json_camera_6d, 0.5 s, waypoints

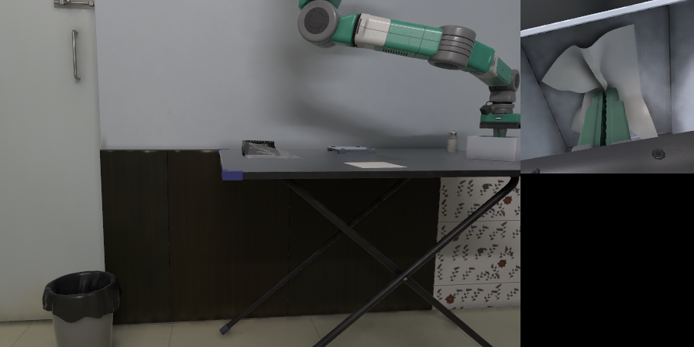R 778 -73 1341, 0 99 13, -67 -10 74, 2. Base. Camera 874, 1 -99 -13
{"arm": {"position": [0.778, -0.073, 1.341], "rotation": [-0.745, 0.085, -0.662, -0.667, -0.101, 0.738], "gripper": 0.002}, "base": [0.000, 0.000, 0.000]}

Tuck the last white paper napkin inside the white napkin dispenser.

{"arm": {"position": [0.779, -0.091, 1.339], "rotation": [-0.744, 0.085, -0.662, -0.668, -0.101, 0.738], "gripper": 0.062}, "base": [0.000, 0.000, 0.000]}
